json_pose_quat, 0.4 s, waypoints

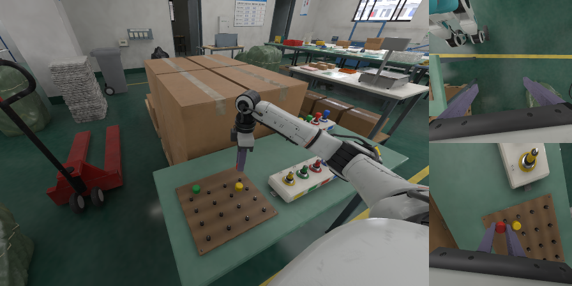R 473 -405 74, 1 0 -100, -80 60 -1, 28. L 418 342 281, 0 0 -100, 0 100 0, 128. Base. Camera 142 -50 527, 66 -46 -59, -58 -82 0
{"right": {"position": [0.473, -0.405, 0.074], "rotation": [0.002, -0.450, 0.893, -0.003], "gripper": 0.028}, "left": {"position": [0.418, 0.342, 0.281], "rotation": [0.000, 0.000, 1.000, -0.001], "gripper": 0.128}, "base": [0.000, 0.000, 0.000]}

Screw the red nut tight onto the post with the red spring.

{"right": {"position": [0.393, -0.532, 0.113], "rotation": [0.000, -0.644, 0.765, -0.001], "gripper": 0.022}, "left": {"position": [0.417, 0.342, 0.281]}}
